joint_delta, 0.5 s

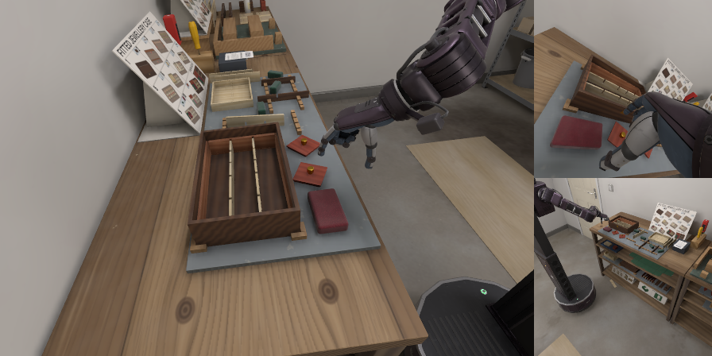R joints 43 39 -69 93 11 -75 89, 548 -199 998, 11 -3 -99, 87 -48 11, 51, tips 13 -5 104, 13 81 105, 5 37 63, -8 34 55, -18 33 50. Torso joints 888. Base. Camera 718 175 1319, -5 -73 -68, -99 14 -7

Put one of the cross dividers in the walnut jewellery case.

R382661468758466476550483t500512490i500489488m500500500r500500500l500500500 B500500500
